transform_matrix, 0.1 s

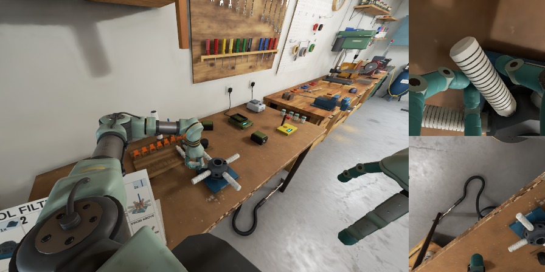R 365 -115 374, 0 0 -100, 0 100 0, 142, tips 0 -82 147, 71 41 147, -71 41 147. L 459 397 68, 1 -2 -100, 90 44 0, 26, tips 0 31 147, 8 -13 141, -10 -13 142. Base. Head 38 36. Camera 95 55 628, 64 50 -59, 61 -79 0
right matrix: -1.000 0.002 -0.003 0.365 0.002 1.000 0.000 -0.115 0.003 0.000 -1.000 0.374; gripper: 0.142; thumb: 0.000 -0.082 0.147; index: 0.071 0.041 0.147; middle: -0.071 0.041 0.147
left matrix: -0.444 0.896 0.009 0.459 0.896 0.444 -0.022 0.397 -0.023 -0.002 -1.000 0.068; gripper: 0.026; thumb: 0.000 0.031 0.147; index: 0.008 -0.013 0.141; middle: -0.010 -0.013 0.142
base: 0.000 0.000 0.000
head: 0.661 0.630

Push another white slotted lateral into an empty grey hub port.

left matrix: -0.444 0.896 0.008 0.459 0.896 0.444 -0.021 0.397 -0.022 -0.002 -1.000 0.076; gripper: 0.037; thumb: 0.000 0.033 0.147; index: 0.020 -0.017 0.144; middle: -0.021 -0.016 0.144
base: 0.000 0.000 -0.001
